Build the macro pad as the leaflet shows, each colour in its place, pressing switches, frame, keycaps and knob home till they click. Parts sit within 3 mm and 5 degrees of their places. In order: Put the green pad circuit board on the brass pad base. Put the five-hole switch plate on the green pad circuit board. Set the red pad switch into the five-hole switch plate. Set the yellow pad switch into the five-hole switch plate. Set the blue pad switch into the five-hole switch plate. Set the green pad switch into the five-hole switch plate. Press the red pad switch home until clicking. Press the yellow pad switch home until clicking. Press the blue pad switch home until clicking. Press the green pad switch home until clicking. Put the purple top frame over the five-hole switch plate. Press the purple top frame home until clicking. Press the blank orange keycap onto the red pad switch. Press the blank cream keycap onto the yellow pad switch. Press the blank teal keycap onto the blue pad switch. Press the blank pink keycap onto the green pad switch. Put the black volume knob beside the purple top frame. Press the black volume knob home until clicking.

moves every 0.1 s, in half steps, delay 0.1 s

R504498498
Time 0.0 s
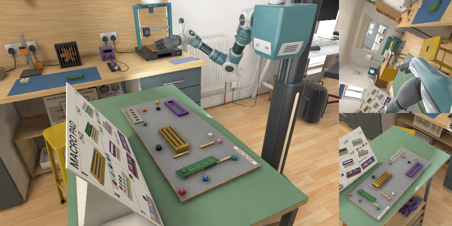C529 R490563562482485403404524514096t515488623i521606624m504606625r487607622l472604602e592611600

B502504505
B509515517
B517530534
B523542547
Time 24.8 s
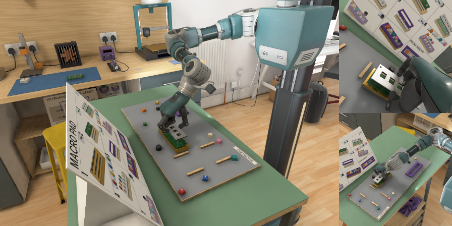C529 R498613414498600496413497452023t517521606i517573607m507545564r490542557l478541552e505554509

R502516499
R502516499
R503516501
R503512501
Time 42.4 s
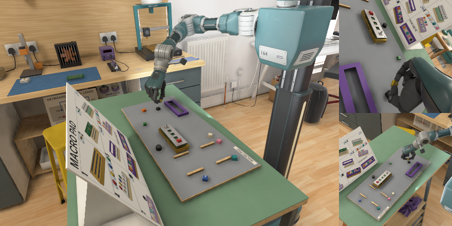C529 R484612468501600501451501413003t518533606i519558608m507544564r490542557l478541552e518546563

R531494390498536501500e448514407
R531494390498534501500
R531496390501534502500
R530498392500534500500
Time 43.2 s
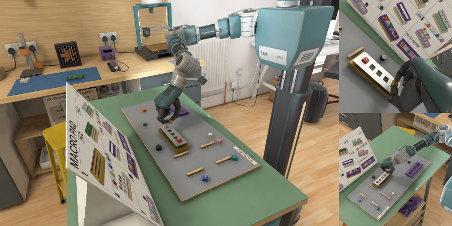C529 R495612423501600500416501445003t518533606i519558608m507544564r490542557l478541552e505553516

R517512447500518500500e505514433
R509508473498510501500
R505502491
hold
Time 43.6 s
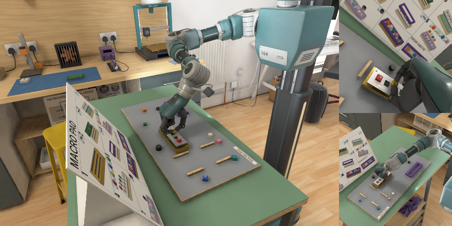C529 R498614414500600500411500455003t518533606i519558608m507544564r490542557l478541552e505555507

hold
R506504490501498502500
R509510482502496504500
R509514487501496502500
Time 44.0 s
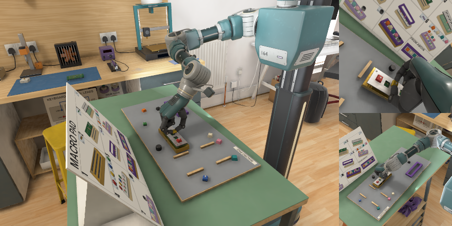C529 R498614413499600500411500454003t518533606i519558608m507544564r490542557l478541552e506556505

R505512496
R503510501
R503508501
R502506499
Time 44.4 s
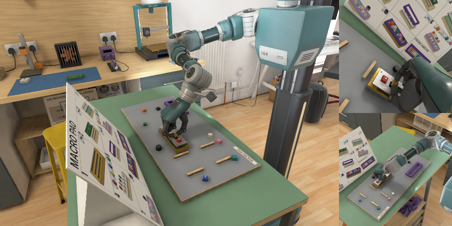C529 R499617412499600500412499453003t518533606i519558608m507544564r490542557l478541552e506557505

R502504499
R502506499
R502508499
hold
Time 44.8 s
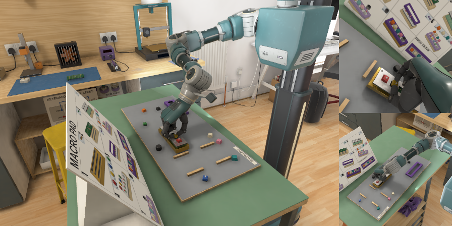C529 R499617412499600500412499453003t518533606i519558608m507544564r490542557l478541552e506558505

hold
R501498502
R500488504
R498482510t499501499r500501500
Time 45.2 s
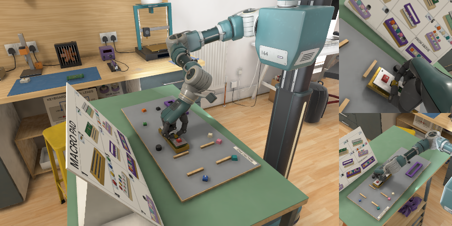C529 R499617412499600500412499453003t518533606i519558608m507544564r490542557l478541552e506557506

R495480513
R498488510
R502494504
hold
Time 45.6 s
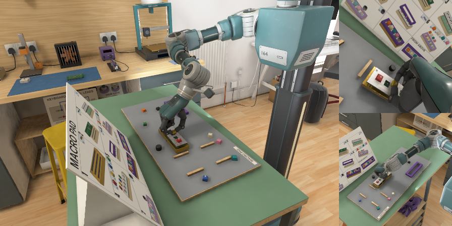C529 R498614414499600500412499453003t518533606i519558608m507544564r490543557l478541552e505556508

hold
R506504488498500501500
R509508482496502502500
R508512485
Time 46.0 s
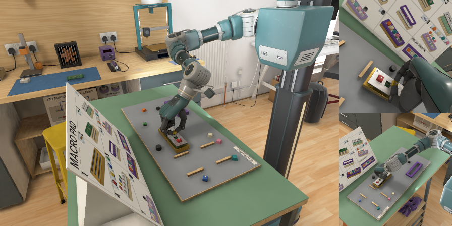C529 R498615412499600499412498453003t518533606i519558608m507544564r490543557l478541552e506557506

R504512494
R504510498
R504506500
R502504499
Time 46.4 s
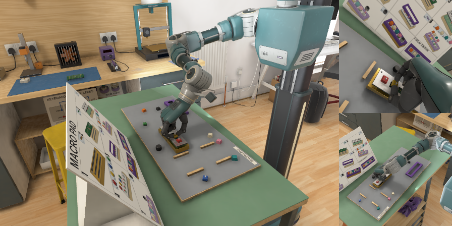C529 R499617412498600499411498454003t518533606i519558608m507544564r490543557l478541552e506558506

R502506499e500498500
R502508499e500498500
R502510499500500500500
hold
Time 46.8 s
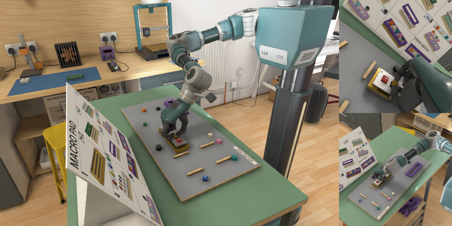C529 R499617411498600498411498454003t518533606i519558607m507544564r490543557l478541552e506558506

hold
R501500502
R500490504
R496484511
R496480515i501495497
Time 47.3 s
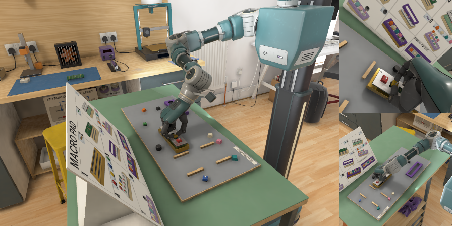C529 R498617412499600499411498454003t518533606i519558608m507544564r490543557l478541552e506557507

R499486512
R502494504
hold
hold
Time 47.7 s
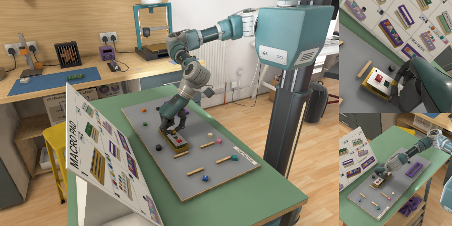C529 R497614414498600498411498454003t518533606i519558608m507544564r490543557l478541552e506556508

R505502493500502500500
R508504489501506502500
R509506487503506501500
R508506489503506501500
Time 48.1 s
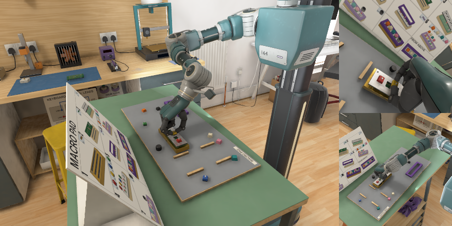C529 R498615412498600499410498456003t518533606i519558608m507544564r490543557l478541552e506557505

R505508493
R504510498
R502508499
R502506499
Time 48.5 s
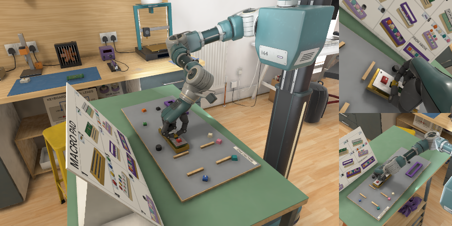C529 R499617412498600500409498458003t518533606i519558608m507544564r490543557l478541552e506558504

R502506499
R502506499
R502508499
R502510499
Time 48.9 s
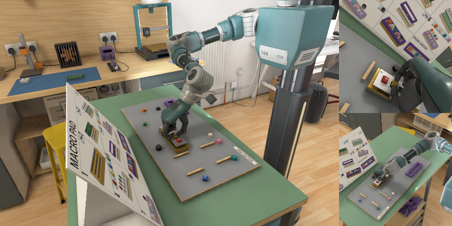C529 R499618411498600500409498458003t518533606i519558607m507544564r490543557l478541552e507559504

hold
R503510501
hold
hold
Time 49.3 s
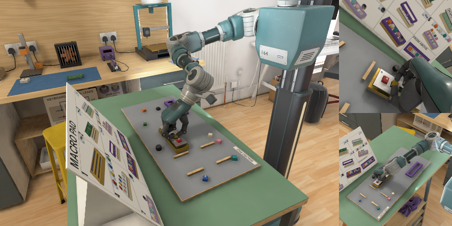C529 R499618411498600499409497458003t518533606i519558607m507544564r490543557l478541552e507559504

R501500502
R500490504e496490506
R497484512e494484512
R497480517500500500500
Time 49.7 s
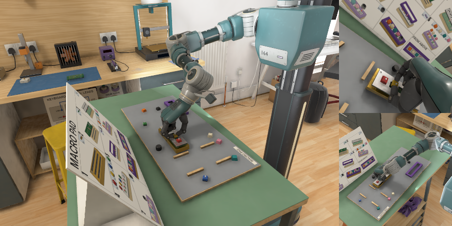C529 R498616413498600500409498458003t518533606i519558607m507544564r490543557l478541552e506557505

R501488511
hold
hold
R502498499
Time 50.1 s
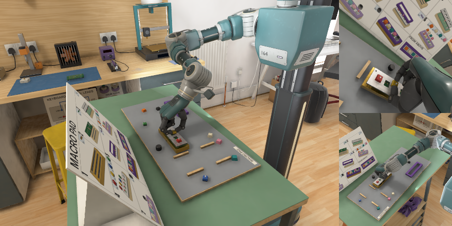C529 R498615414498600500409498458003t518533606i519558607m507544564r490543557l478541552e506556507

hold
R503500496500498500500
R505502491501496497500
R507504488500496496500
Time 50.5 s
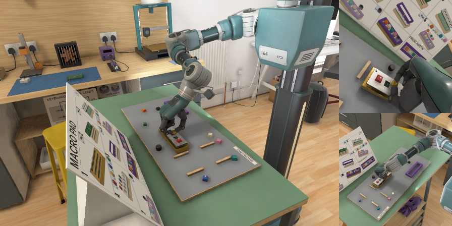C529 R498615413499600500410499456003t518533606i519558607m507544564r490543557l478541552e506556506

R507502488500496496500
R507504492500496496500
R505508496
R504510498
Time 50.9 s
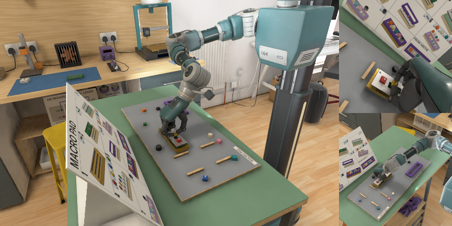C529 R499616412502600500411502454003t518533606i519558607m507544564r490543557l478541552e506557505

R502508499
R502506499
R502506499
R504506500
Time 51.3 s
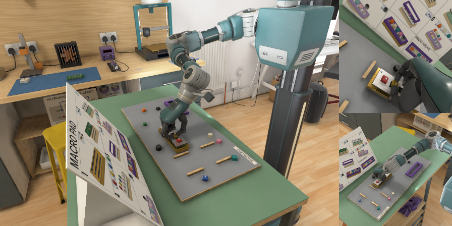C529 R498617412502600500411501454003t518533606i519558607m507544564r490543557l478541552e506558505

R504508500
R503510501
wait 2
R503500501
R502490504
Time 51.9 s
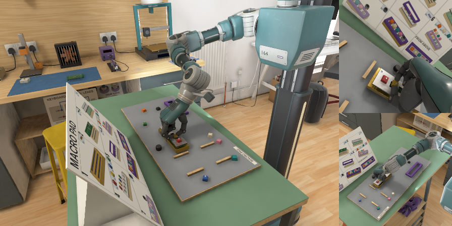C529 R499617412502600500411501454003t518533606i519558607m507544564r490543557l478541552e506558506

R498482510
R496480515
R497488512
hold
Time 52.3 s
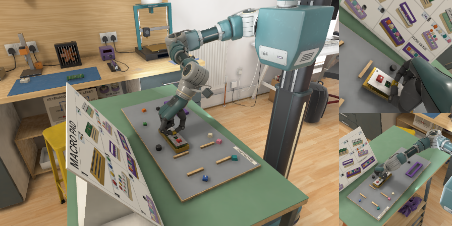C529 R497614414502600500411502454003t518533606i519558607m507544564r490543557l478541552e506557508

hold
hold
R508504489
R513508480
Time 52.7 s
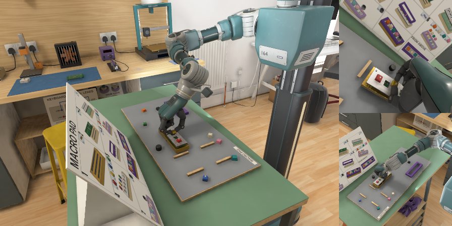C529 R498615414502600500411502454003t518533606i519558607m507544564r490543557l478541552e506557507

R512512483e502500481
R505512493e501500493
R502508499
R503506501
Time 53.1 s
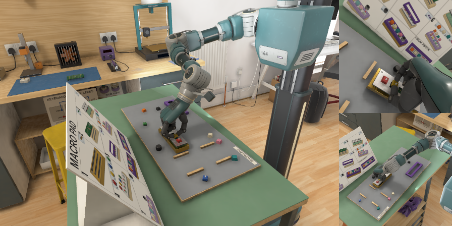C529 R499617411502600500411502454003t518533606i519558607m507544564r490543557l478541552e506557505

R502504499
R502506499
R502508499
R502510499
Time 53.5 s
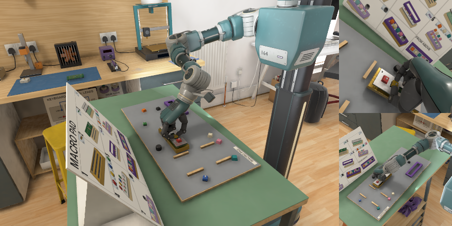C529 R499618411502600500411501454003t518533606i519558607m507544564r490543557l478541552e506558505

hold
hold
R501500502
R500490504
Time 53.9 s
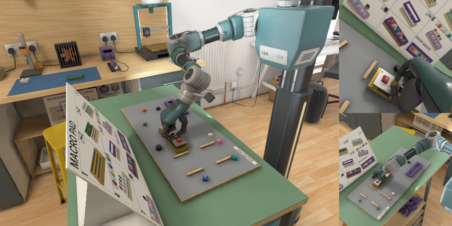C529 R499618412502600500411501454003t518533606i519558607m507544564r490543557l478541552e506558505

R496484511
R496480515
R499486512
hold
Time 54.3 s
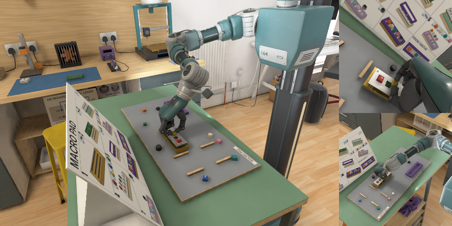C529 R497615414502600500411501454003t518533606i519558607m507544564r490543557l478541552e506556508

hold
hold
R506504490497500499500
R512506483495500498500
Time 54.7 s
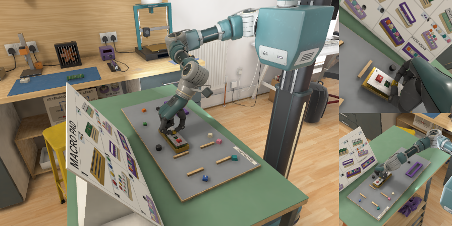C529 R498615413502600499411502454003t518533606i519558607m507544564r490543557l478541552e506557507

R511510486496500497500
R504512494
R502510499
R502506499
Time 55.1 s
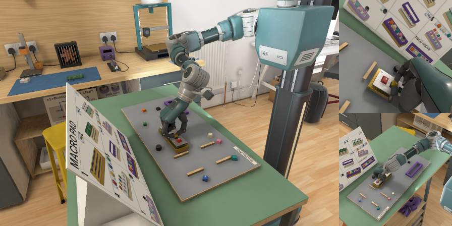C529 R499617411504600498411502454003t518533606i519558607m507544564r490543557l478541552e506558506

R502506499
R502506499
R503508501
R503510501
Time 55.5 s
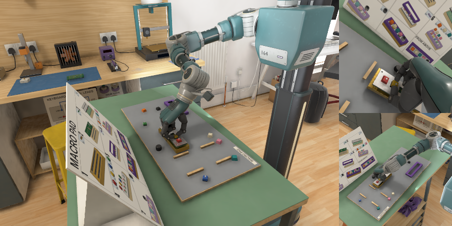C529 R499618411503600497411502454003t518533606i519558607m507544564r490543557l478541552e506559506

hold
Rt498502498i500496499
hold
hold
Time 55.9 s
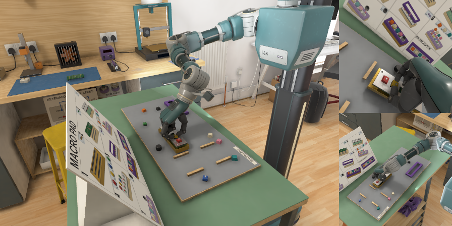C529 R499618411503600497411501454003t517532606i519558606m507544564r490543557l478541552e506559506

R502500504
R501490506
R496484511e495484509
R495480513
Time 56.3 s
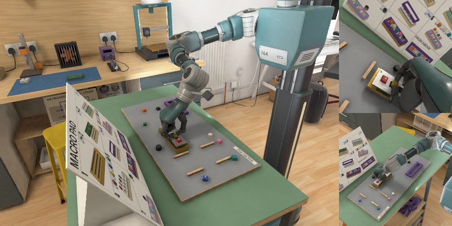C529 R498616412504600498411502454003t517533606i518558608m507544564r490543557l478541552e506558508

R498486510
hold
hold
hold
R510506493495504503500
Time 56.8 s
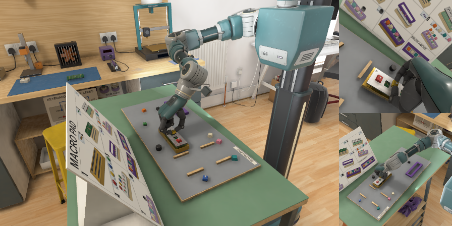C529 R497615414504600497411502454003t517533606i518558608m507544564r490543557l478541552e505556509

R514510487489508505500
R514510487
R507506492496504502500
R505504496
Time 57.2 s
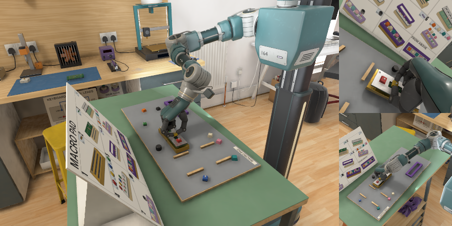C529 R499616412501600493409498458003t517533606i518558608m507544564r490543557l478541552e506559508

hold
hold
R502500499
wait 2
R504502498
hold
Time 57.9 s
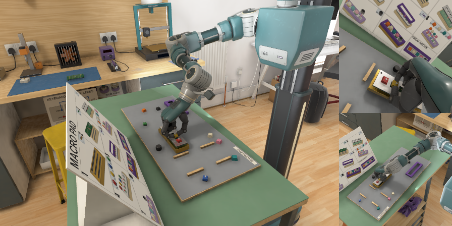C529 R499617411501600492409498459003t517533606i518558608m507544564r490543557l478541552e506559507

R504504498t500502499
R502504499
R503506501
R503504501
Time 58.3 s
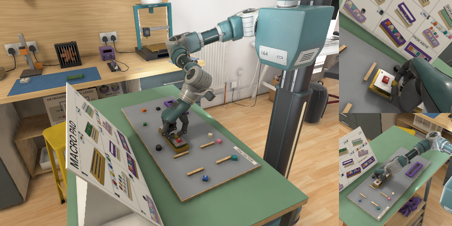C529 R499618411501600492409498458003t517533606i518558608m507544564r490543557l478541552e506560507

hold
R502502499
hold
hold
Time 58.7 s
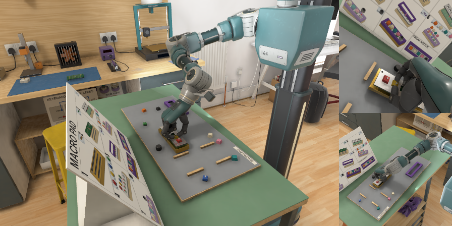C529 R499618411501600492409498458003t517533606i518558608m507544564r490543557l478541552e506560507

Rt500501500i500497499
R502500499t500500501i500499500
Rt500499500i500501500
Rt500498500i500502500
Rt500497500i500503500
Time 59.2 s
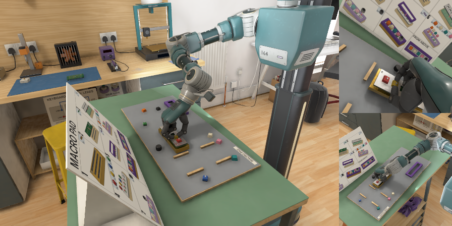C529 R499618411501600492409498458004t517532606i518559608m507544564r490543557l478541552e506560507

Rt500496500i500503500
R504498498t500496501i500503500
R504494498t500496501
R506480495500502500500t500493501i499505500m500499504r500498503l501498502
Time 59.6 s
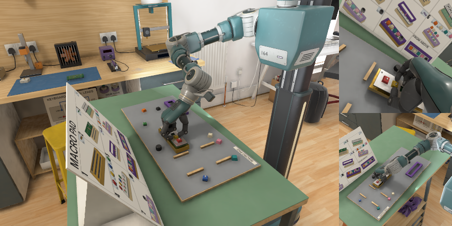C529 R499618411501600492409498459010t517528606i518563608m507544564r490543557l478541552e506560507

R511470486498506501500t500497500m500500506r500498504l501498503
R520478464495518498500t500500499m500500506r500500504l500499502
R530494443491528495500t500502500m500500506r500500504l500501504e514510433
R536502432489532496500r500501503l500500503e522516421
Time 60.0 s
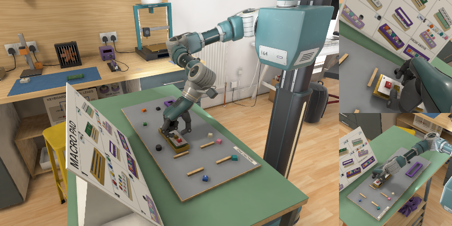C529 R503614404502599488405498470014t517526606i517567608m507544571r490541562l478540555e508560499

R536504432488534497500r500500502l500500503e526516421
R537504433488534497500r500500502
R538502435488534497500l500500501
R538504433488534499500r500499501
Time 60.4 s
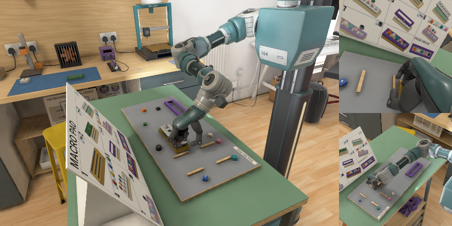C529 R510615390501598480400499494014t517526607i517567608m507544574r490541565l478540558e515564482

R538504431487534502500r500499501l501500501
R539510430489532501500
R538512433489528501500l500499501e559506425
R531514445492520502500
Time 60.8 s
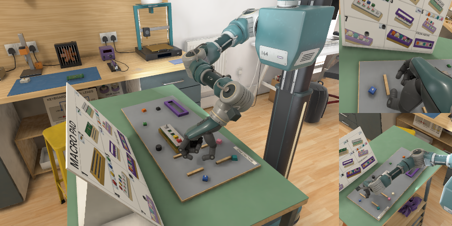C529 R518617375495596473402500517014t517526607i517567608m507544574r490540566l479539559e527567465

R524512462494514501500
R513508480
R505500496498502501500
R501498502
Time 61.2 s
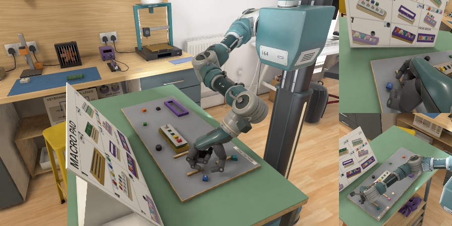C529 R521619369493595471403500524014t517526607i517567608m507544574r490540566l478539560e532568459

hold
R502502499
R500514496
R497528490500502500500
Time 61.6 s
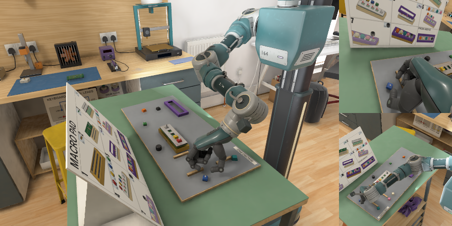C529 R520620369493595471403500524014t517526607i517567608m507544574r490540566l478539560e533568459

R496532491
R499526494
R501512497
hold
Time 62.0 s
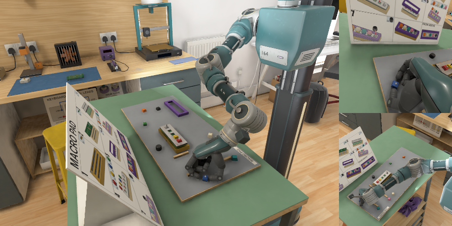C529 R520625367493595471403500525014t517526607i517567608m507544574r490540566l478539560e536570457

hold
Rt500503500i500497500
Rt501505500i501495500
Ri501495500
Ri500495500
Rt500502500i500495500
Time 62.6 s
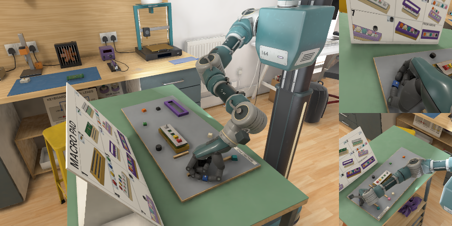C529 R520625367493595471403500525007t518531607i518562608m507544574r490540566l478539560e536570457

Ri501495500
Rt500503500
Rt500500499i500498499
Rt500502498i500497498m500500497r500500497l501501497
